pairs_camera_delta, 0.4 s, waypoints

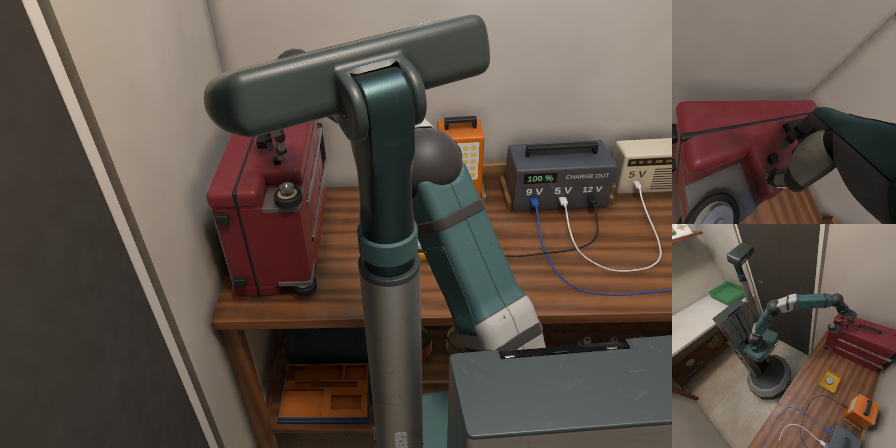R -127 -154 1213, 5 80 60, -47 -51 72, 21, tips 15 21 124, 15 72 125, 7 43 74. Base. Camera 1643, -10 -79 -61

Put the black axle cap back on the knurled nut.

position x=-3 y=-4 z=+10 rotation rx=+0.6 ry=-1.5 rz=-4.1 grip=-1 thumb thumb_x=+0 thumb_y=+0 thumb_z=+0 index index_x=+0 index_y=+0 index_z=+0 middle middle_x=+0 middle_y=+0 middle_z=+0 | base forward=+0 left=+0 turn_left=+0.0
